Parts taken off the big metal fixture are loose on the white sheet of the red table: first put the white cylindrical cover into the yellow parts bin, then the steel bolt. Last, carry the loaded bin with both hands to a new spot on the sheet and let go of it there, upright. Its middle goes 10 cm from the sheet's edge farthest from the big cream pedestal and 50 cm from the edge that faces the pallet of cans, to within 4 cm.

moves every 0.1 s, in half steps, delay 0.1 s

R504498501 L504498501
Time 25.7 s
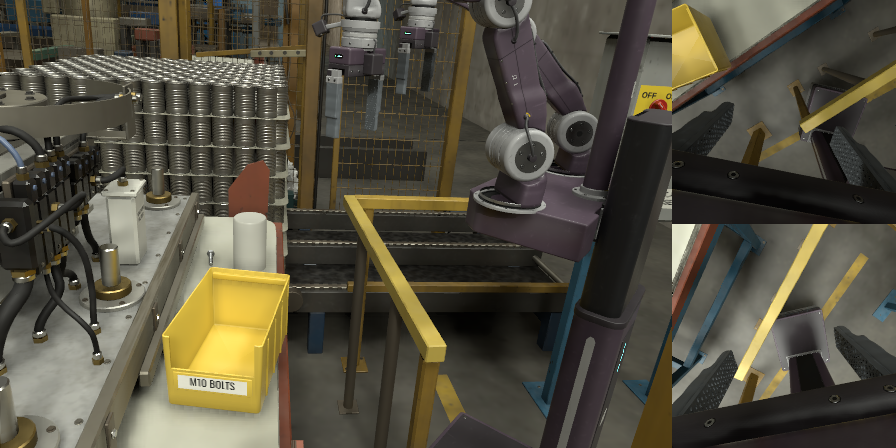C521 R550535600500600500562500578110e606496595 L508544505500600500563500578110e571482514

R504504501e500504500 L504502501
R504516501e500516500 L502514501e500516500
R504530499e500532500 L502530501e500532500
R503542499e503540499 L504544501e500542500
R502552501e509536499 L504552501e502544501
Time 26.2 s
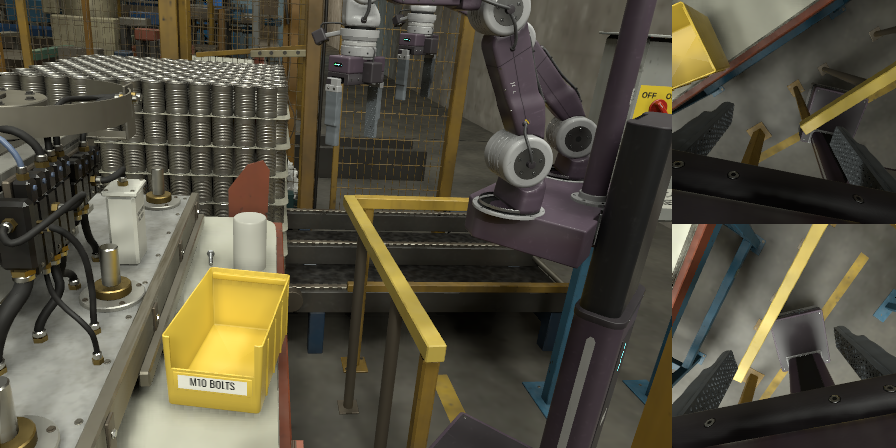C521 R550539600500600500562500578110e606499595 L509549505500600500563500578110e571485514

R504548501e507536498 L502546501e500542500
R504544501e504538499 L502542501e500542500
R504540501e500540500 L504538501e500542500
R504540501e500542500 L504540501e500542500
R504538501e498544499 L504538501e500542500
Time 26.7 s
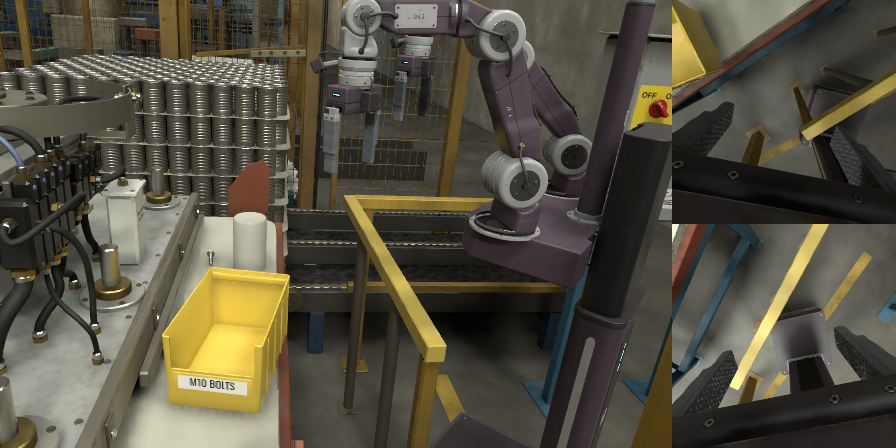C521 R550552600500600500562500578110e608509595 L509562505500600500563500578110e571496514

R502540501e500542500 L503540499e500542500
R502536501e498544499 L503534499e500542500
R504524499e489550501 L504524501e498540499
R504510499e489532501 L504510501
hold
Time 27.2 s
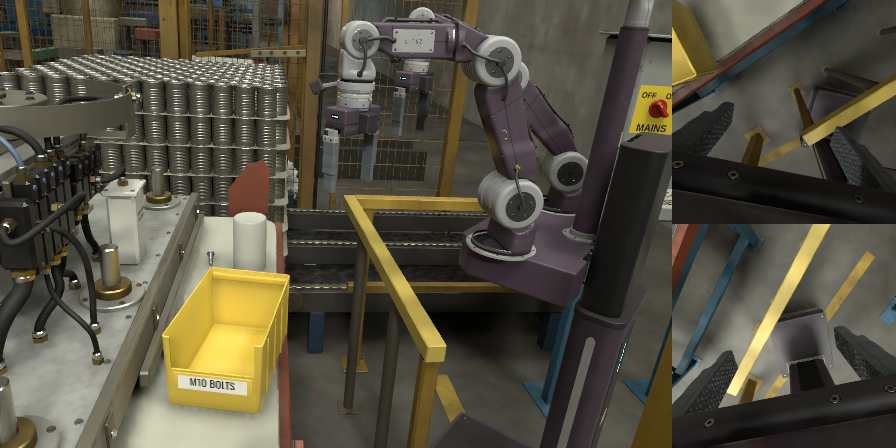C521 R550561600500600500562500578110e607521595 L509571505500600500563500578110e571507514

hold
hold
hold
L482510515502496505500
L462520531505490510500
L439532547506484515500
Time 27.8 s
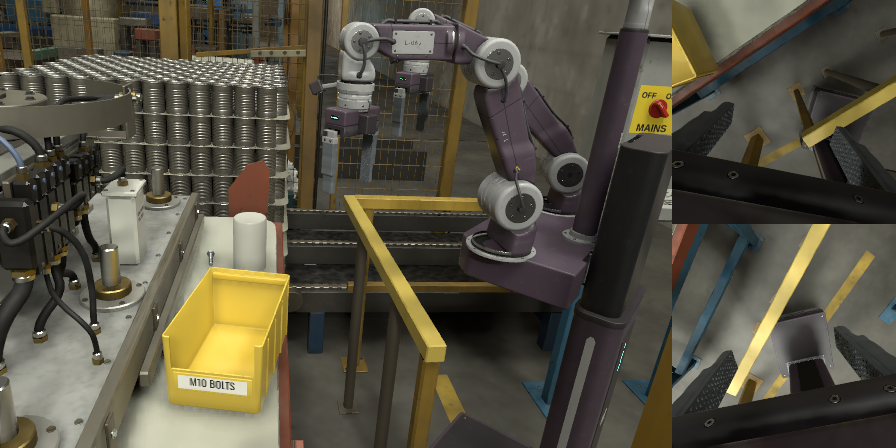C521 R550561600500600500562500578110e606522595 L507572506499600501562500579110e571508514

L425540557507480517500
L417544562510478520500
L415544562509478522500
L415544562509478522500
L416542564511478523500
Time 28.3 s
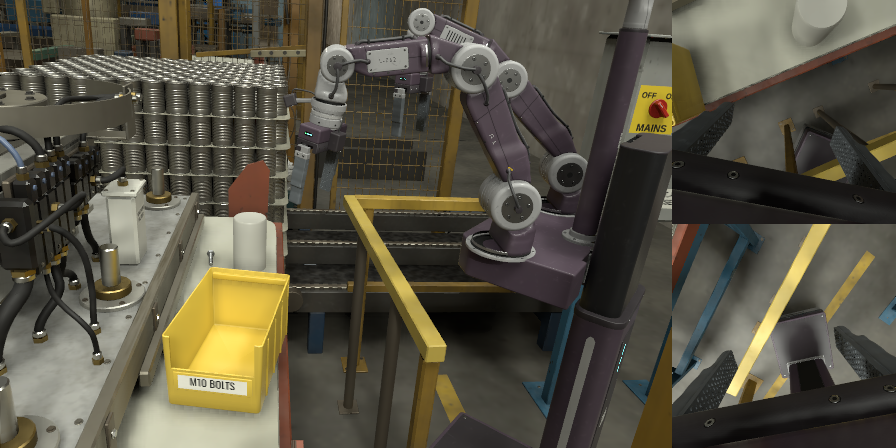C521 R550561600500600500562500578110e606522595 L487582520484599505547503588110e562512517

L416542564511478523500
L415542562511478523500
L416542560509478522500
L422538555509478522500
L438528546509484518500
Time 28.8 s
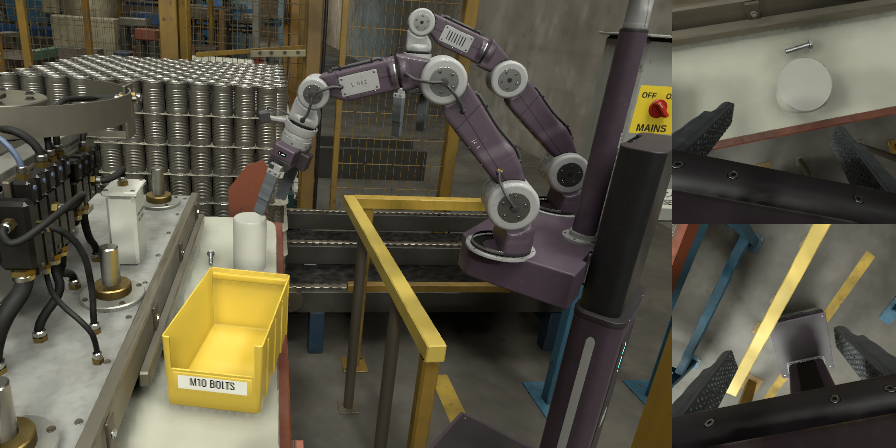C521 R550561600500600500562500578110e606522595 L465595536466594508527502596110e551519523

L457518534506490513500
L479508518503494510500
L494500506
hold
hold
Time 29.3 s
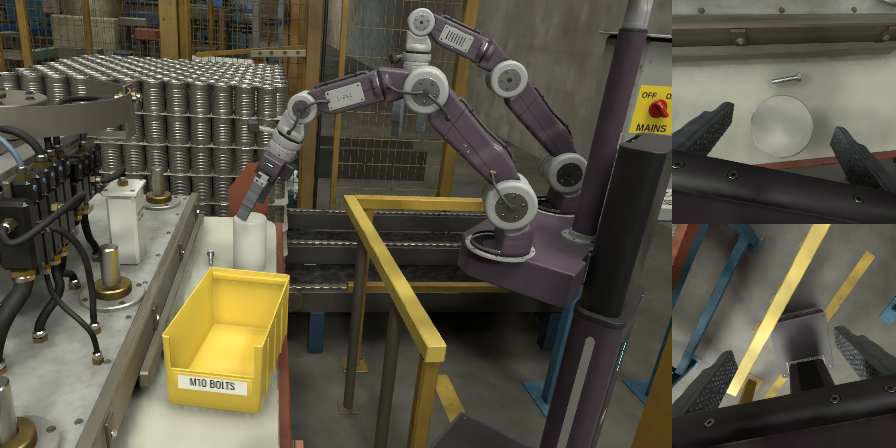C521 R550561600500600500562500578110e606522595 L455600544456590508518500598110e546524527

hold
hold
hold
L504496499
hold
L504496499
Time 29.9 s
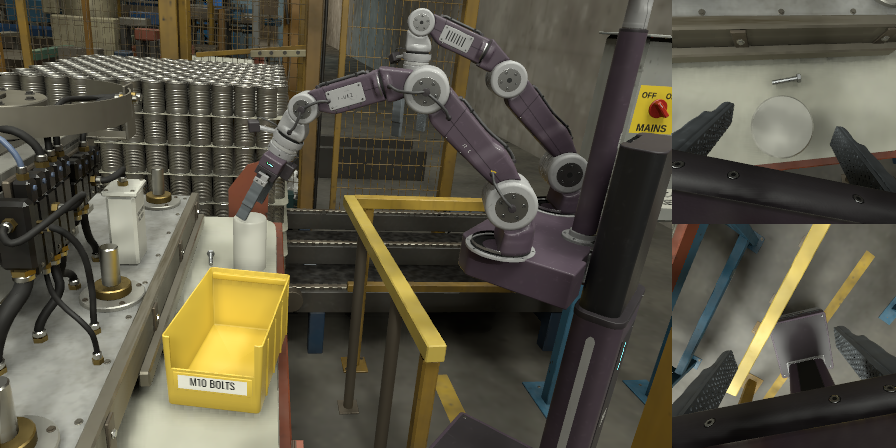C521 R550561600500600500562500578110e606522595 L455600543456589508518500598110e546524527

hold
hold
L501520503
L497544503500500500497
L492564504
L490570505500500500490
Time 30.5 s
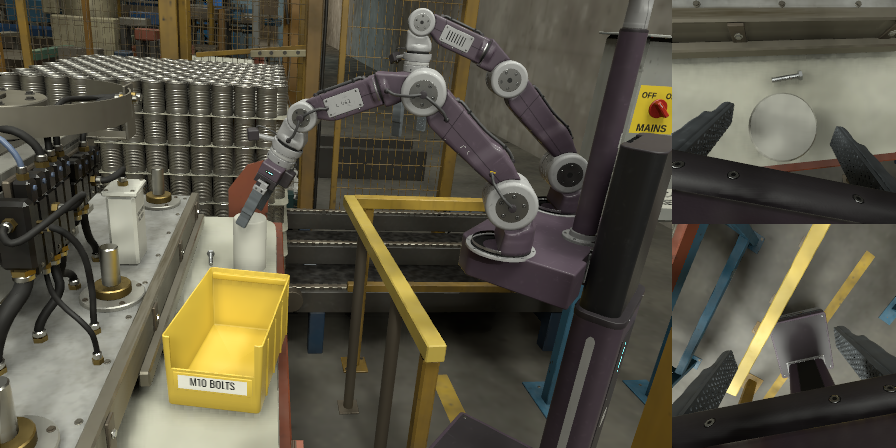C521 R550561600500600500562500578110e606522595 L454606544456590508518500598110e544525527

L490562505
L492544504
L497522501
hold
hold
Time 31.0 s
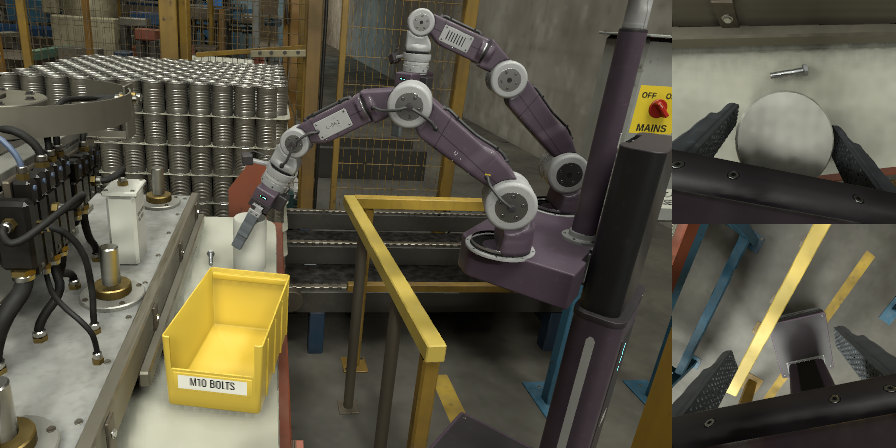C521 R550561600500600500562500578110e606522595 L451619544457590508518500598100e539532528

L502496501500500500460
L502496501500500500460
L502498501500500500460
L502498501499500502460
L504498501499500502490
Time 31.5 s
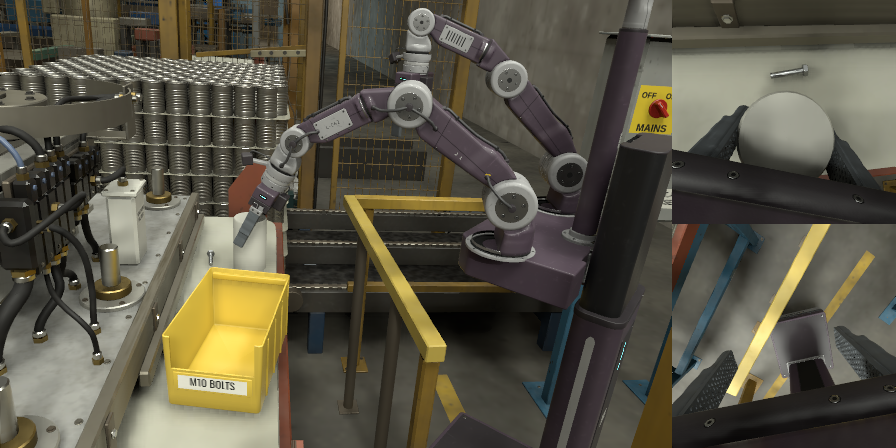C521 R550561600500600500562500578110e606522595 L451618545457590508518500598077e539532528

L503498499500500500490
L503498499500500500490
hold
hold
hold
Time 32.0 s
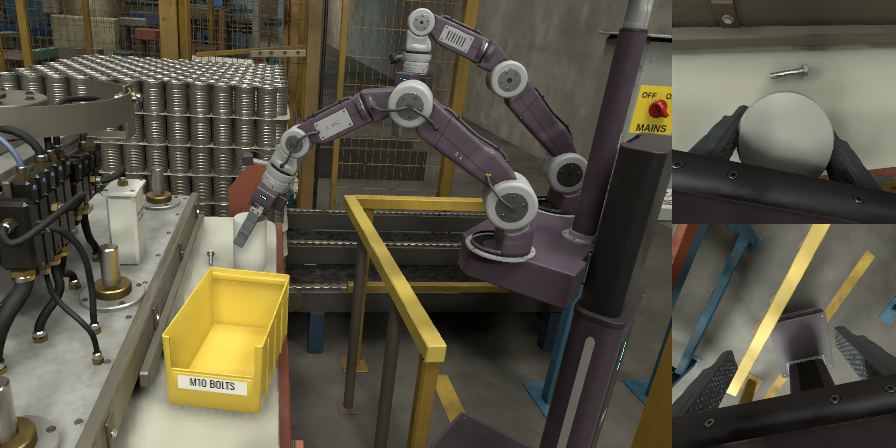C521 R550561600500600500562500578110e606522595 L451618544456590508518500598077e539532528

hold
L503472499
L503446492
L505424472500494500500
L506416447500488500500
L508424422500484500500
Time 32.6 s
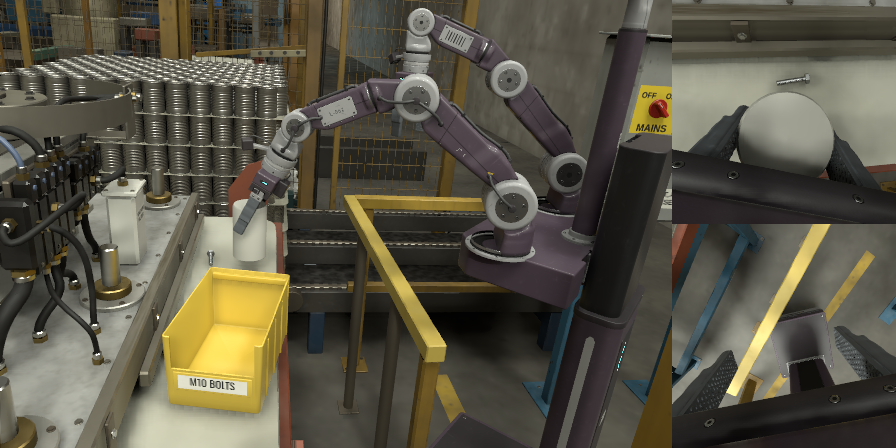C521 R550561600500600500562500578110e606522595 L451607540456590507515500599077e542528527

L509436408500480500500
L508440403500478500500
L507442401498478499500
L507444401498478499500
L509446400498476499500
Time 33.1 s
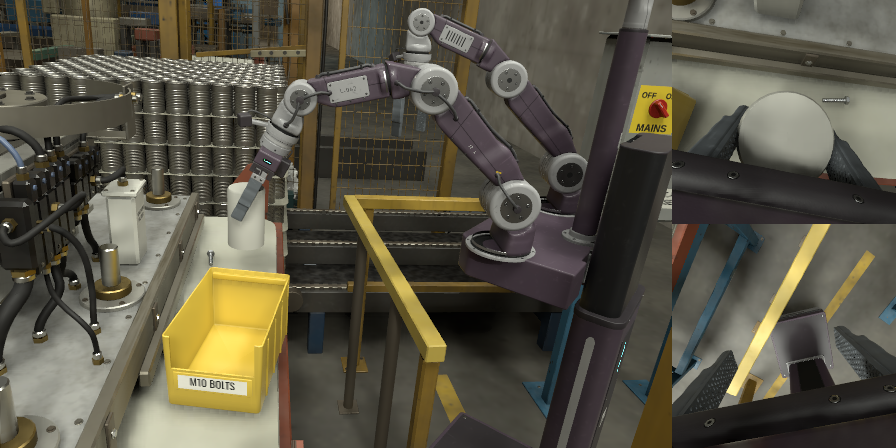C521 R550561600500600500562500578110e606522595 L453591516456590499498499600077e547522518

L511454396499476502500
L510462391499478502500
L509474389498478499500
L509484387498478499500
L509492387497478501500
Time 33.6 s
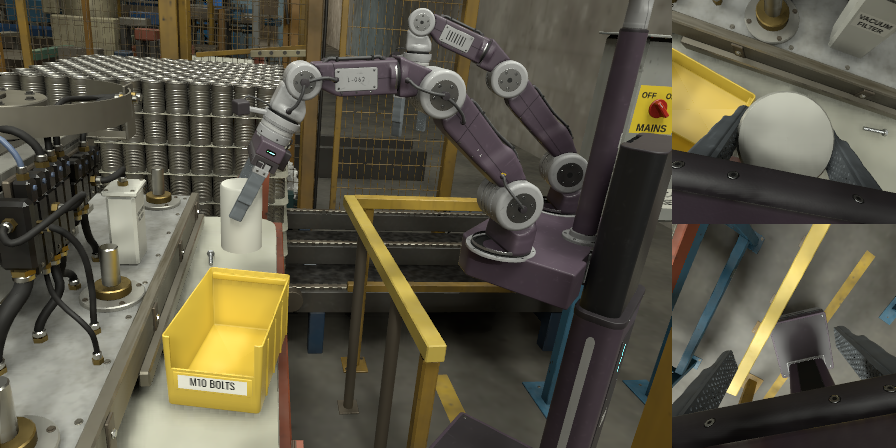C521 R550561600500600500562500578110e606522595 L455581488457590491477499597077e547523509

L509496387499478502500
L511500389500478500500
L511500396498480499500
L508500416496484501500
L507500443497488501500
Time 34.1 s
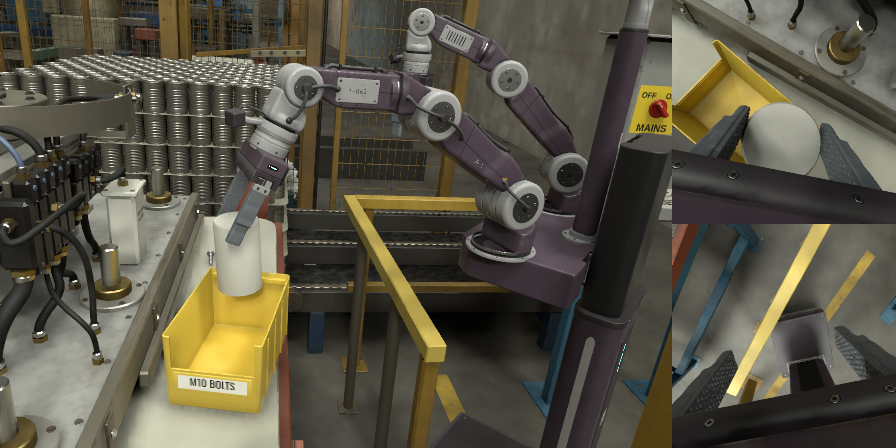C521 R550561600500600500562500578110e606522595 L457581459460590483460499591076e543531496

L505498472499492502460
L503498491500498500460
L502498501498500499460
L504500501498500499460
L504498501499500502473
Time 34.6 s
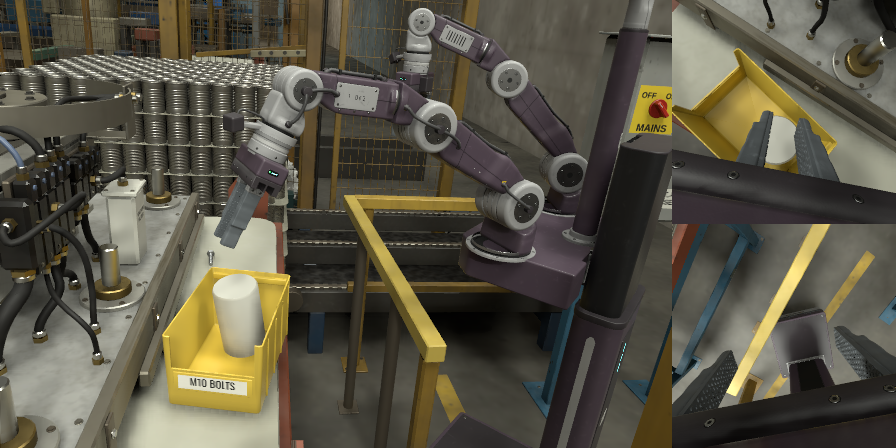C521 R550561600500600500562500578110e606522595 L457582453460590481456500590027e541535493

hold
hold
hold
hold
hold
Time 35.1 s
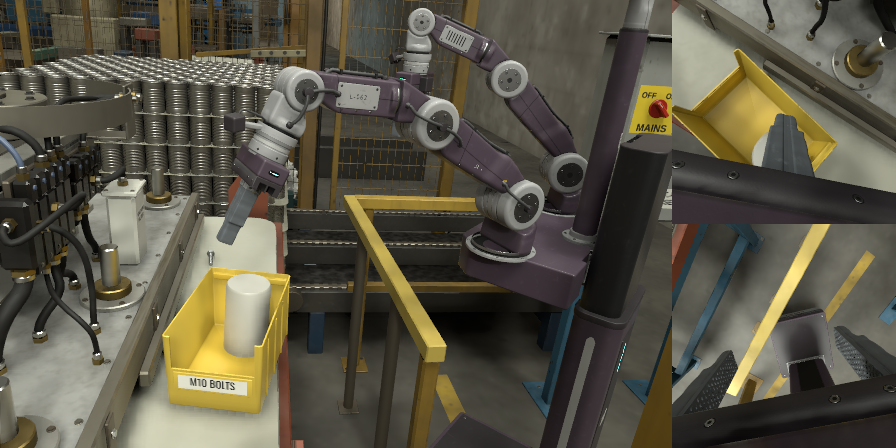C521 R550561600500600500562500578110e606522595 L457582453460589481456500590000e541534493

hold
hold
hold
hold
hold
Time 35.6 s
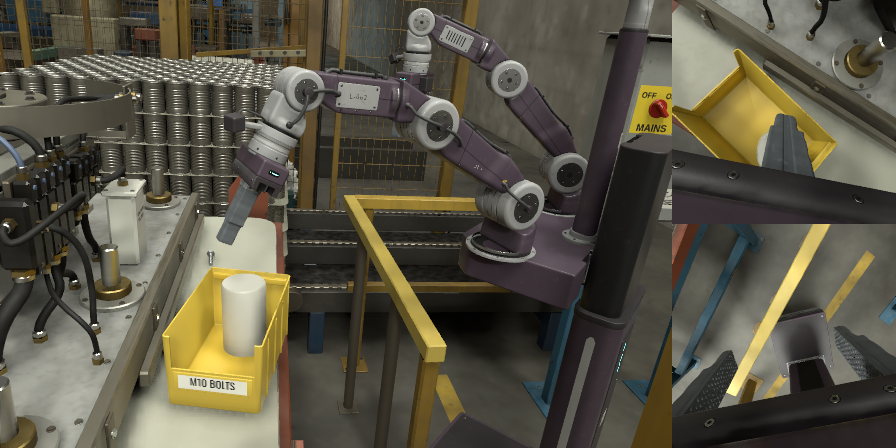C521 R550561600500600500562500578110e606522595 L457582453460589481456500590000e541534493

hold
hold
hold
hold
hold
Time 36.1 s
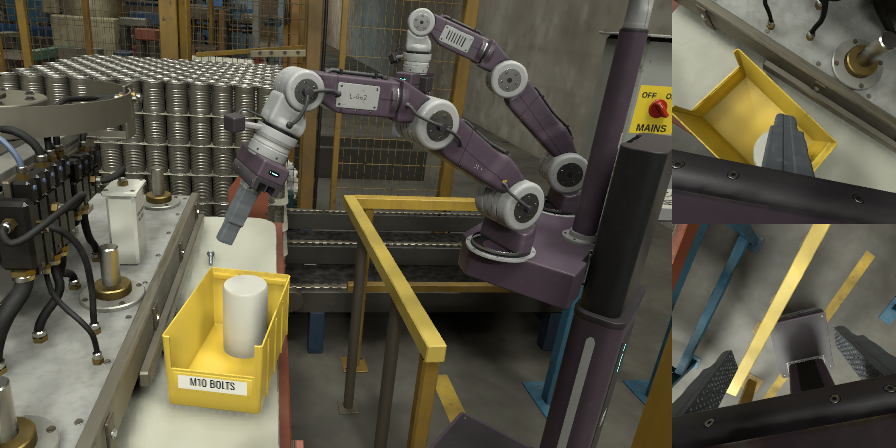C521 R550561600500600500562500578110e606522595 L457582453460589481456500590000e541534493

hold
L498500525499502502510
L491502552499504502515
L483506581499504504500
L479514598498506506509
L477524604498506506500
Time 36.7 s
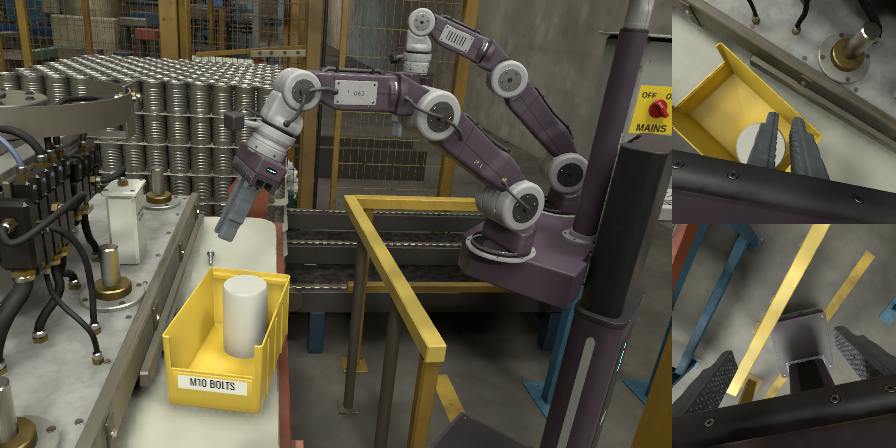C521 R550561600500600500562500578110e606522595 L455583463458589481458500591015e543530498

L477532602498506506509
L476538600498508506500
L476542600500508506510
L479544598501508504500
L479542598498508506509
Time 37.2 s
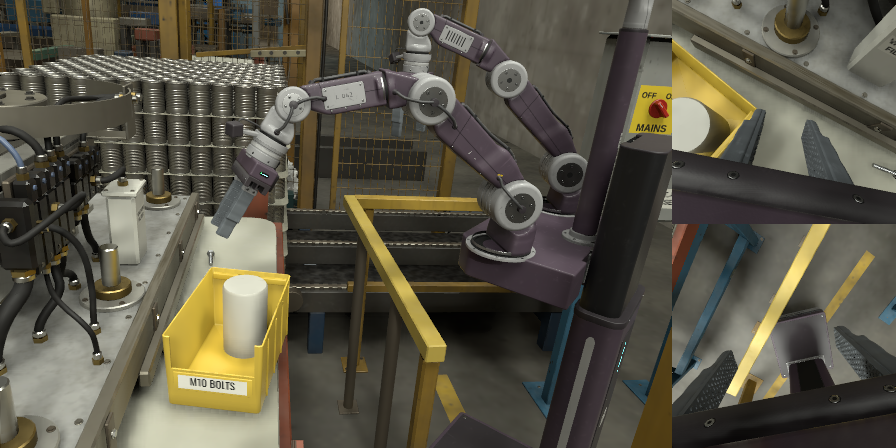C521 R550561600500600500562500578110e606522595 L447592490453586481463500593043e543526511

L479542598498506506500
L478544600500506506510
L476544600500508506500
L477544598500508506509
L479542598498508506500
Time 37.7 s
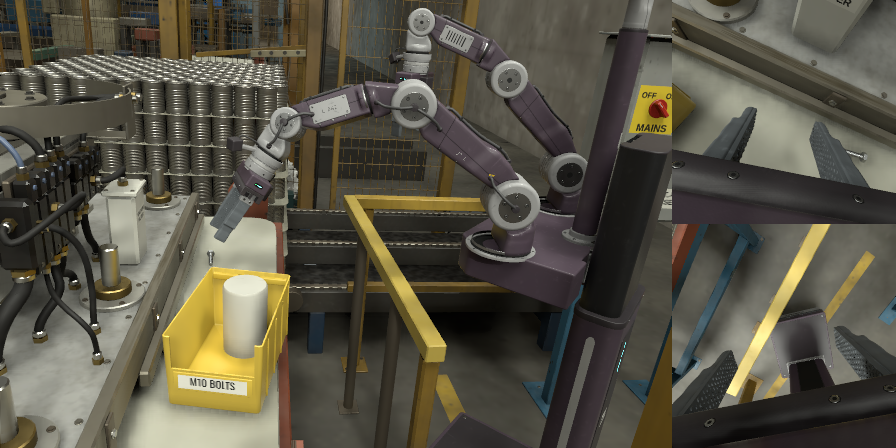C521 R550561600500600500562500578110e606522595 L441605516448584483469500595062e538531522

L479542598498506506509
L477542598500506506500
L479540592500508506504
L483530573
L489520551499504504500
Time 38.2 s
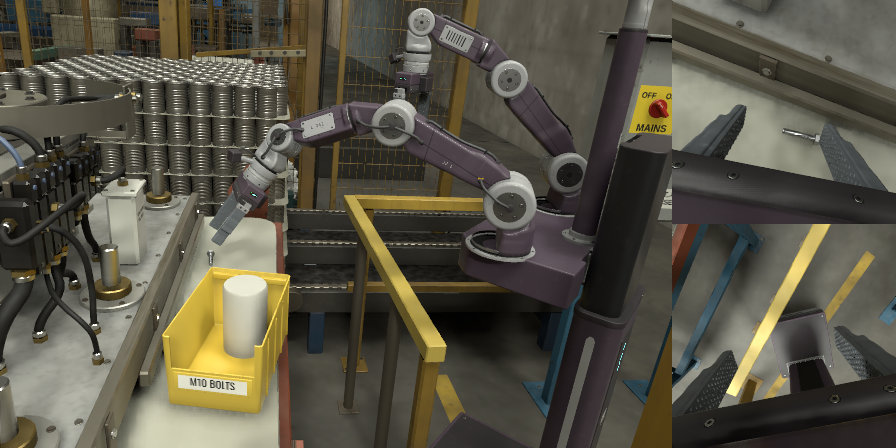C521 R550561600500600500562500578110e606522595 L434617542443581485475500597084e532544535

L495508526
L501500509
hold
hold
hold
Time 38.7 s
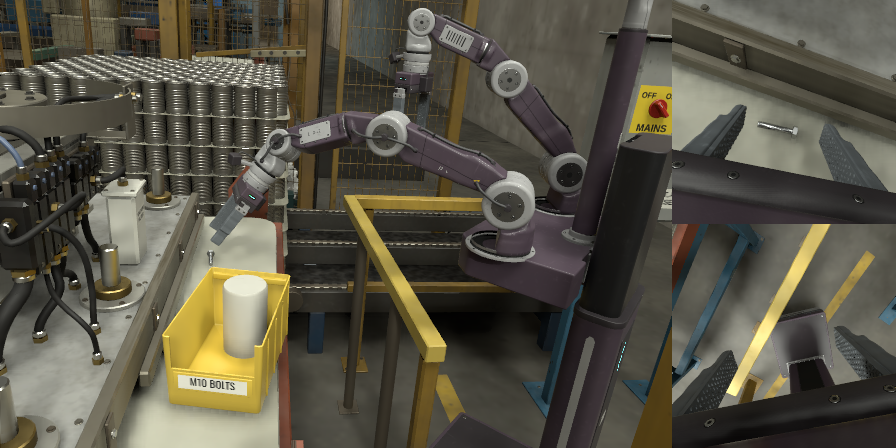C521 R550561600500600500562500578110e606522595 L432620549442580485476500597084e531550539

L497516497
L491536495501502498500
L486552493
L484556492
L489548494502502501500
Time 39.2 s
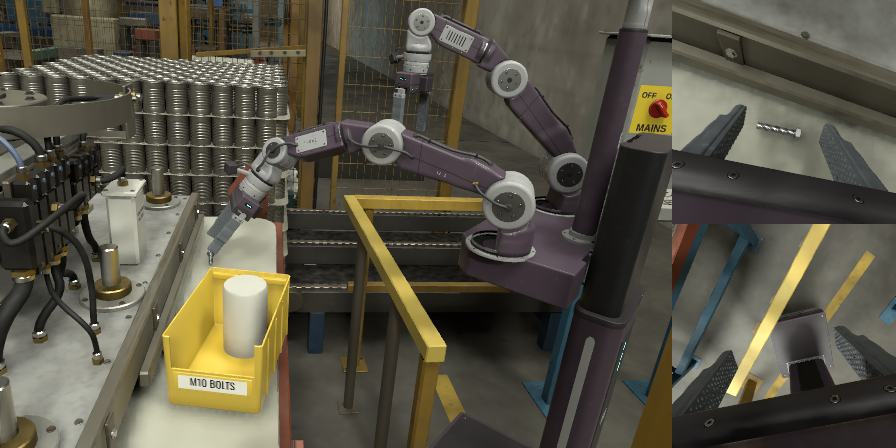C521 R550561600500600500562500578110e606522595 L430626548443581486477500597084e528556539

L494534498
L498516499
hold
hold
L503500499500500500460
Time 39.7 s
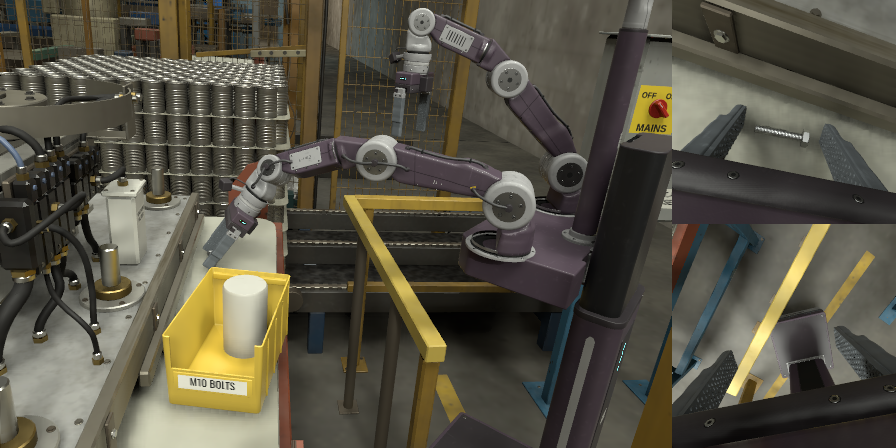C521 R550561600500600500562500578110e606522595 L428635547443581487478500597084e526563538

L503500499500500500460
L502498501500500500460
L502498501500500500490
L502498501500500500490
L504498499500500500490
